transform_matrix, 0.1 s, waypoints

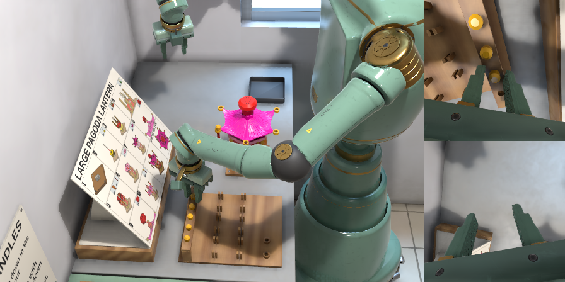R 538 -198 264, 6 -26 -96, -97 -22 0, 50. L 514 209 68, 0 0 -100, 78 -63 1, 27. Base. Camera 474 1182 1220, -2 -72 -70, -100 7 -5
right matrix: 0.216 -0.975 0.058 0.538 -0.939 -0.224 -0.262 -0.198 0.268 0.002 -0.963 0.264; gripper: 0.050
left matrix: 0.630 0.777 0.005 0.514 0.777 -0.630 -0.002 0.209 0.002 0.005 -1.000 0.068; gripper: 0.027
base: 0.000 0.000 0.000

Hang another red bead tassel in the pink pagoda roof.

right matrix: 0.229 -0.971 0.061 0.538 -0.933 -0.237 -0.270 -0.198 0.277 0.005 -0.961 0.264
left matrix: 0.630 0.776 0.002 0.515 0.776 -0.630 -0.004 0.209 -0.002 0.005 -1.000 0.069; gripper: 0.000
base: 0.000 0.000 0.001
